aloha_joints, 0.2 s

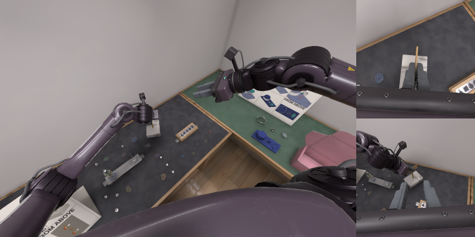R joints 34 95 -26 133 -37 13 -89, 472 -192 1279, 53 63 -57, 76 -64 0, 30. L joints 44 17 -53 86 -51 -66 -83, 603 12 1035, 58 -6 -81, -10 -99 -1, 3. Torso joints 899. Base. Head -15 52. Camera 130 -22 1602, 59 -16 -79, -26 -97 0
[0.759, 0.302, -0.929, 1.506, -0.885, -1.149, -1.442, 0.03, 0.600, 1.660, -0.458, 2.316, -0.650, 0.226, -1.549, 0.27, 0.899, 0.000, 0.000, 0.000, -0.261, 0.908]

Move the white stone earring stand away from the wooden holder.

[0.809, 0.202, -1.032, 1.361, -0.746, -1.161, -1.435, 0.00, 0.601, 1.662, -0.459, 2.319, -0.647, 0.225, -1.547, 0.27, 0.899, 0.000, 0.000, 0.000, -0.261, 0.908]
